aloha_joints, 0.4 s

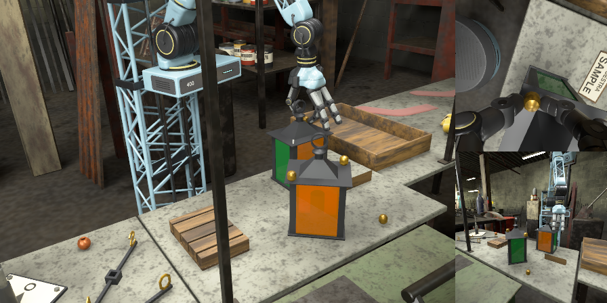R joints -5 27 4 123 -3 30 11, 589 76 976, -1 0 -100, 100 1 -1, 18, tips 0 -21 175, 30 107 171, 0 21 177, -30 98 175. Torso joints 567. Base. Camera 1318 -1059 1486, -63 65 -42, 74 67 -6
[-0.088, 0.480, 0.064, 2.139, -0.057, 0.531, 0.188, 0.12, 0.000, -0.021, 0.175, 0.030, 0.107, 0.171, 0.000, 0.021, 0.177, -0.030, 0.098, 0.175, 0.567, 0.000, 0.000, 0.000]

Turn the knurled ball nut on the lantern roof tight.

[-0.094, 0.478, 0.059, 2.142, -0.060, 0.525, 0.203, 0.14, 0.000, -0.022, 0.175, 0.030, 0.109, 0.169, 0.000, 0.023, 0.177, -0.030, 0.101, 0.174, 0.567, 0.000, 0.000, 0.000]
